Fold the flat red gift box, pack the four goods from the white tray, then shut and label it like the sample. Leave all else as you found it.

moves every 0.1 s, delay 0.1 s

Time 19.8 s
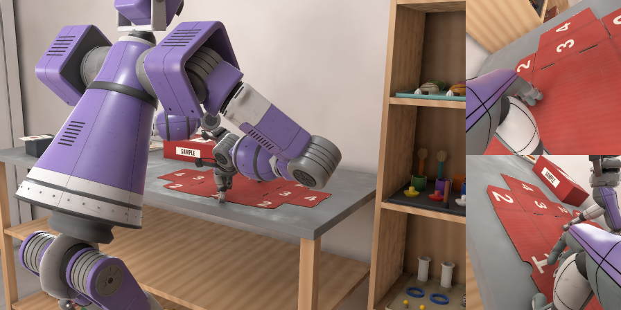C513 R493610590498599517488483598029t516517607i516577608m506544575r490540566e550562504 L509607636504600502401504516096t514511623i521394624m504395626r487393622e412561623

Rt500499500 Lt519493502
Lt520494501m500498500
Rt499499500 Lt519494501
Lm500498500
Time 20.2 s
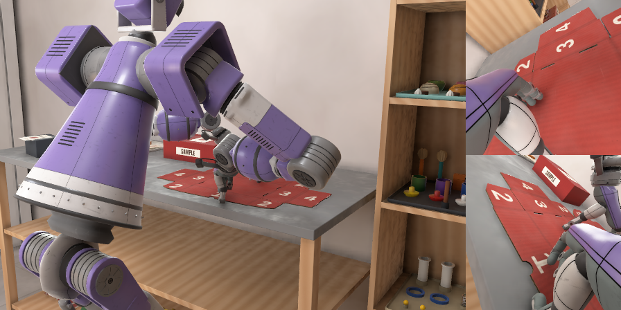C513 R493611591498599517488483598029t517517607i516577608m506544575r490540566e550562505 L509607636504600502401504516096t515511623i521394624m504395625r487393622e412561623

R502503502
R505502506 Lt518495501m500498500
R507502509 Lm499497500
R506502509
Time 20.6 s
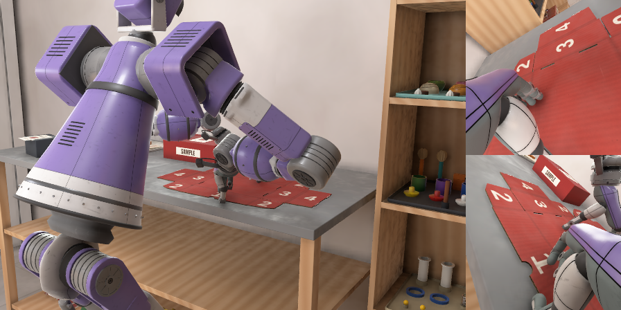C513 R494611592498599516488484598029t516516607i516577608m506544575r490540566e550562505 L509607636504600502401503516096t515511623i521394624m504395625r487393622e412560623

R505502507
Lm500497500
Rt497503499 Lt518496501
Rt496504499 Lm501496500
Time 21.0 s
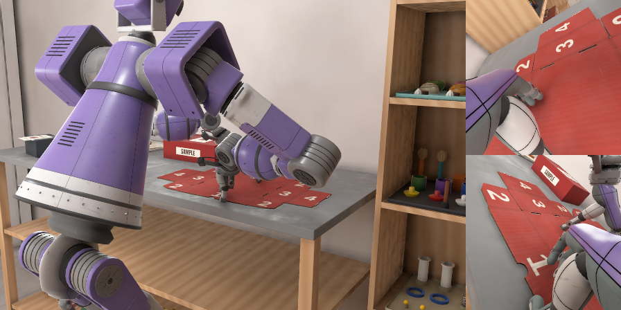C513 R494610593497599516488484598032t518514608i516577608m506544575r490540566e550562506 L509607636504600502401503516096t514511623i521394624m503395625r487393622e412561623

hold
Rt495505499
R504502506t495505498 Lt518496501
Rt494506498
R505500507499500501500 Lt518497501
R505497507498500502500t494507498
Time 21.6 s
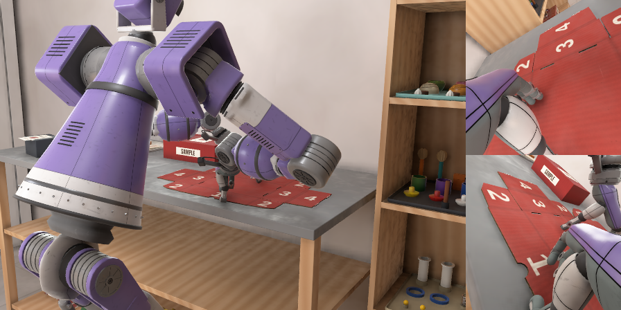C513 R494610593497599515488484598031t518514608i516577608m506544575r490540566e550562506 L509607635504600502401503516096t514511623i521394624m504393625r487393622e412561623

R506494508496500503500 Lm501499500
R506492508495499503500t493508496
R504494508497499502500
R504496507t493508495 Lt518497500
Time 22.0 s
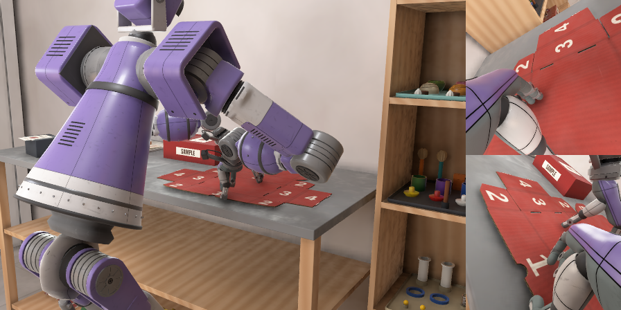C513 R495609593493599508489491599031t517514609i516577608m506544575r490540566e552560509 L509608636504600502401503516096t515512623i521394624m504392625r487393622e412561623

R504497507t493508495 Lm501501500
Rt494508494
R504497508500500500500t494508494 Lm501502501
R505494509496500502500 Lt517495501
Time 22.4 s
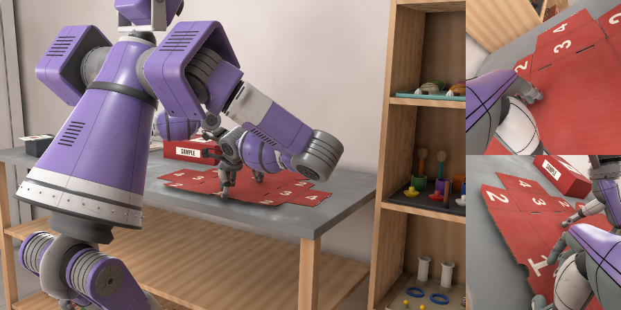C513 R495608593492599507489492599029t515516608i516577608m506544575r490540566e552559509 L509608636504600502401503516096t517514622i521394624m504391624r487393622e412561623

R506489511493499504500t495507494 Lm501503502
R507487513491499506500 Lt517494501m501504501
R507487514490499507500
R507487515489500507500t498502497 Lt515493502m501505501
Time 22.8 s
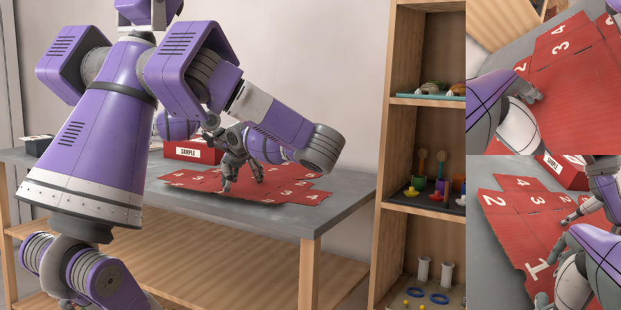C513 R496604595485599496489502599023t512522604i516577608m506544575r490540566e554556513 L509608635504600501401504516096t518515622i521394624m504391625r487393622e412561623

R505489510489500507500t504494502e505486519
R504493505493499505500t505492503 Lt512491503m500505502
Rt504494503
Lm500506502
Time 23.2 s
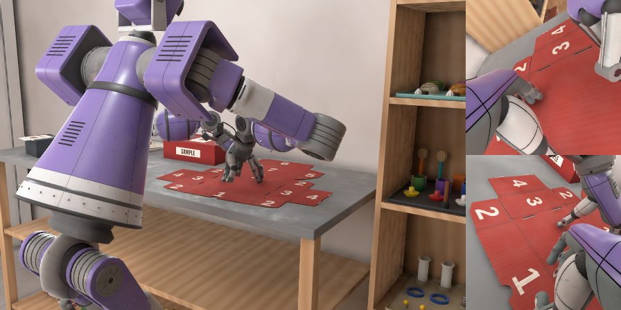C513 R498601598478596483488515598027t515519606i516577608m506544575r490540566e556551521 L509608635504600501401504516096t519515622i521394624m504392625r487393622e412561623

Lt511490503
Lt509490503m500507502
Lt509489503
Lt508489503
R500501500 Lm501508501
Lt507488503
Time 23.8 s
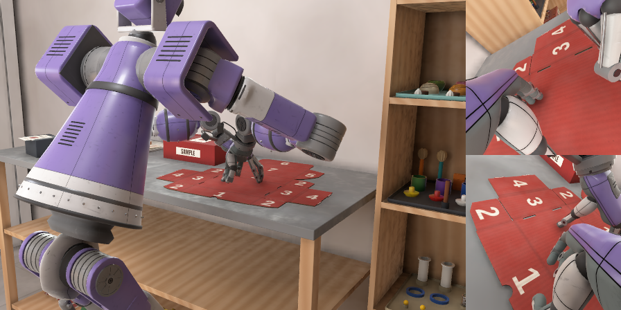C513 R498600598478596483488514598029t516517607i516577608m506544575r490540566e556551521 L509608635504600501401504516096t518515622i521394624m504392625r487393622e412561623

Lt507487503
Lt506486504m501509502
Lm501509502
R508500497502497499500 L497510498t506485504
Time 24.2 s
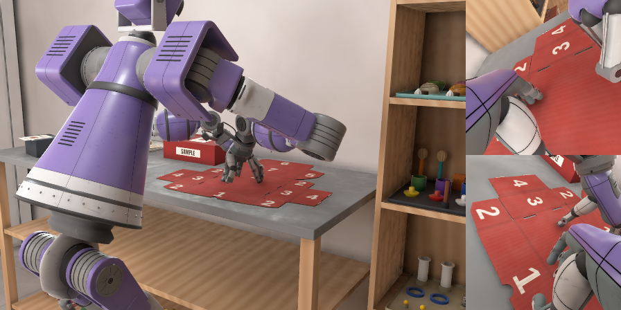C513 R498601598478596483488514598029t516517607i516577608m506544575r490540566e556551521 L509608635504600501401504515096t518515622i521394624m504392625r487393622e412561623

R523499491506490498500 L499499500t505485504m501510502
R533497485509486498500 L494493496499501499500
R536496483511484498500 L483493489499504499500t502490503m500505501
R535497482510484498500 L472497484499506499500t497503499m500495499
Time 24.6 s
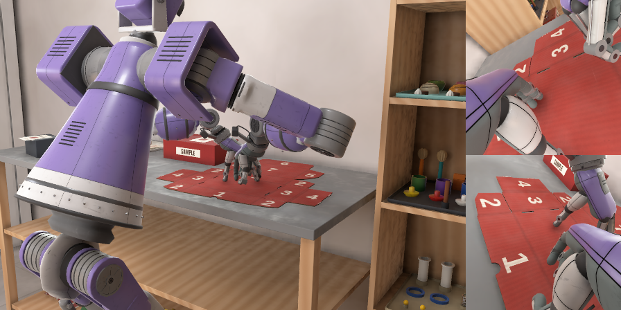C513 R508600594482598490473505596029t516517607i516577608m506544575r490540566e559547512 L507606634504600500402504517089t522502626i521394624m505401627r487393622e411560624

R534498483510484497500 L468499483499506499500t494510498m499493499
R535500484510484497500 L475506487500505500500t494510497
R535503485510484497500 L489519494t496507498m500497499
R537513486511485497500 L498522498
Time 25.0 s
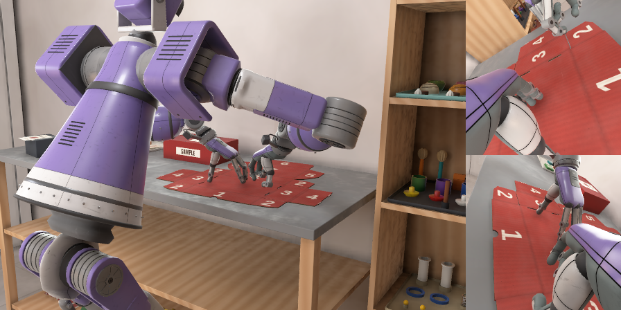C513 R524599587487599502450492586029t516517607i516577608m506544575r490540566e561539498 L495607628505600500403505525096t516510624i521394624m504395626r487393622e399561623

R537528487510485498500 Lt499501500
R529528491507488498500 Lm500499500
R513514497504494499500 Lt500498501
L496515501
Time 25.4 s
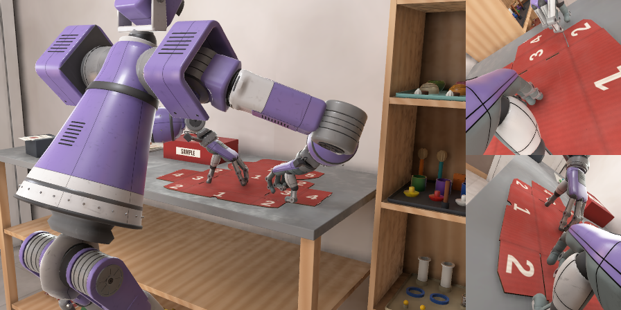C513 R538608583488598513435483574029t516517607i516577608m506544575r490540566e560540492 L496608627504600500403504524096t516514622i521394624m505394625r487393622e399562622

Lt499497501m499499501
hold
Lt499497501
R501501502
Lm499499501
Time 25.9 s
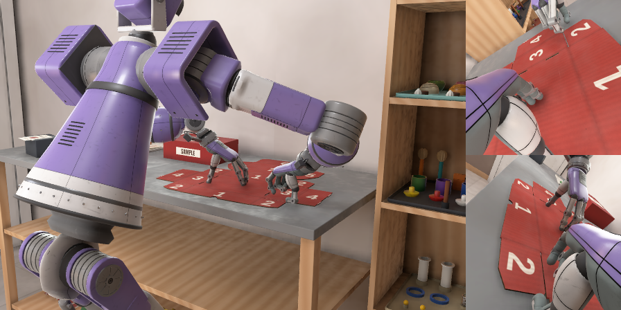C513 R538608583488598513435482574029t516517607i516577608m506544575r490540566e560541492 L496608627504600500403504525096t515513623i521394624m504394625r487393622e399562622

hold
R500500502 Lt499496501
hold
hold
R500507501 Lm499499501
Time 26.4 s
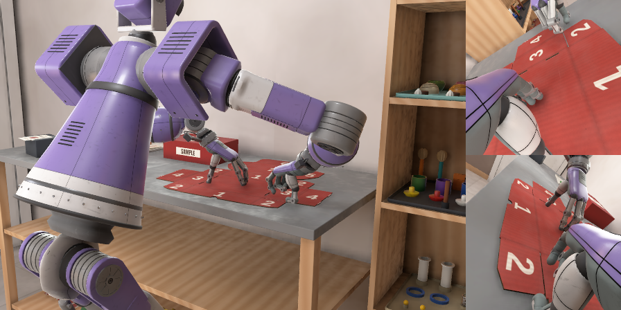C513 R538608583488598513435482574029t516517607i516577608m506544575r490540566e560541492 L496608627504600500403504525096t515513623i521394624m504394625r487393622e399562622

R499513502
R497510503 Lt499495502
R496503504499500499500
R494503504 L498516501
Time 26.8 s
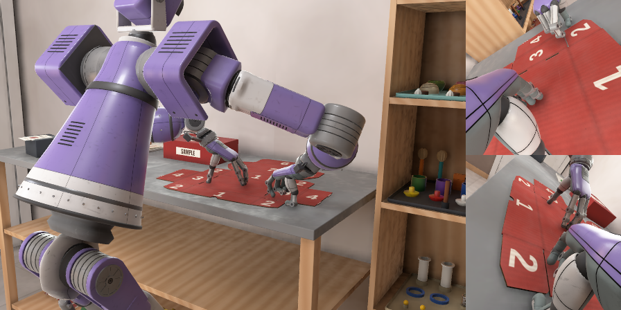C513 R537611583488598513435482574029t516517607i516577608m506544575r490540566e559542493 L496607627504600500403504525096t515513623i521394624m504394625r487393622e399562622

R494502504t500499500 L499516501
R496502504 Lt500495502
R496502504
R496500503t501501499e502497502
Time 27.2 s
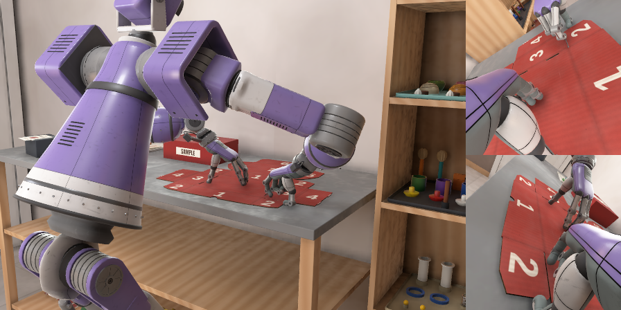C513 R536611584490599512434484574031t515515607i516577608m506544575r490540566e559543494 L496608627505600500403505525096t515514622i521394624m504394626r487393622e399562622

R496497503499500499500t501502499 Lt500493502
R496492504498500497500t502503499
R494488504497500496500 Lt499492502m499497500
R492484506496500494500t502504498 Lt499491503
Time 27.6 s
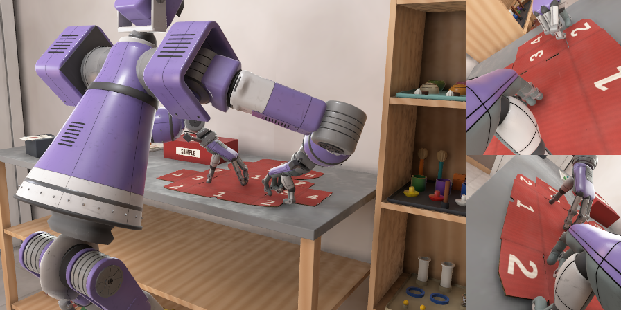C513 R535609585492599511434487574031t515514608i516577608m506544575r490540566e560541494 L496607627505600500403504525096t515514622i521394624m504395626r487393622e399562622

R489481508495500492500
R484480510494500490500t503505498 Lt500490503m499497500
R482481511494500490500t502505497
R486489509496500494500
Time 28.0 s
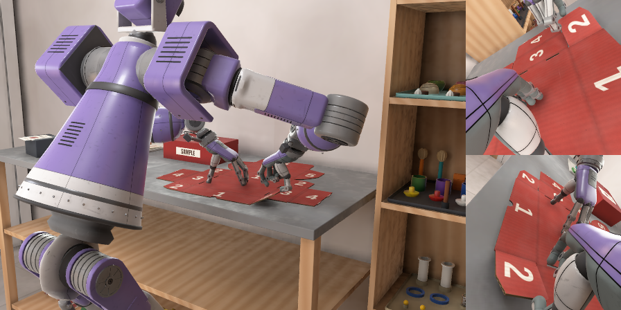C513 R532601586505600504433501574031t515515607i516577608m506544575r490540566e562537498 L496608627504600500403504525096t514514622i521394624m504394625r487393622e399562622

Rt502504498 Lt501489503
hold
hold
R512514494504500507500t501501499 Lt501489503m500497501
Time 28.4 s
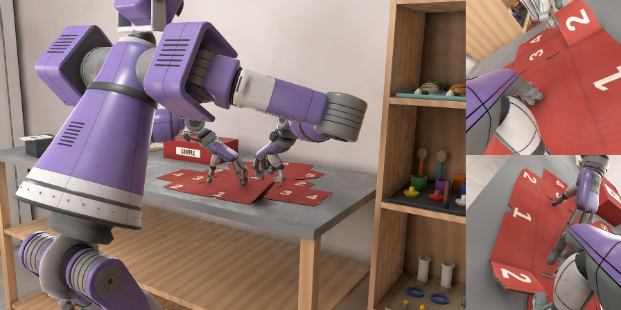C513 R530597587511599501433507574027t516518606i516577608m506544575r490540566e562536501 L496608627504600501403504525096t514514622i521394624m504394625r487393622e399562622

R524524486508501513500
R521532488510501514500t501500500 Lt501488503
R509531497510501513500t500498501
R494521506509501511500t499497501
